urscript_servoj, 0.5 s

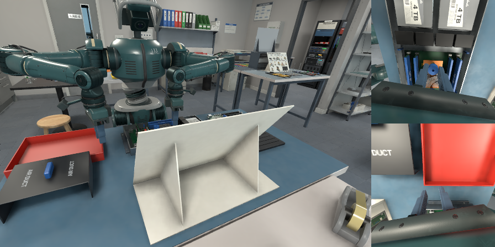R joints 96 52 -99 104 -87 85 128, 457 -241 82, 0 0 -100, -97 -23 0, 30. L joints 94 28 -98 110 -89 83 161, 397 68 67, 0 0 -100, 98 -18 0, 24. Torso joints 402. Base. Camera 1068 -214 419, -80 40 -44, 43 90 5
servoj([1.6729, 0.9098, -1.7247, 1.8110, -1.5258, 1.4865, 2.2282]) # right
rq_move(185) # right
servoj([1.6336, 0.4956, -1.7111, 1.9191, -1.5559, 1.4501, 2.8099]) # left
rq_move(200) # left
set_torso([0.402])
set_base([0.000, 0.000, 0.0000])

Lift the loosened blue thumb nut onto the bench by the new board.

servoj([1.6744, 0.8463, -1.7108, 1.8456, -1.5201, 1.4943, 2.3263]) # right
rq_move(178) # right
servoj([1.7018, 0.5411, -1.6476, 1.9485, -1.4716, 1.5203, 2.7249]) # left
rq_move(213) # left
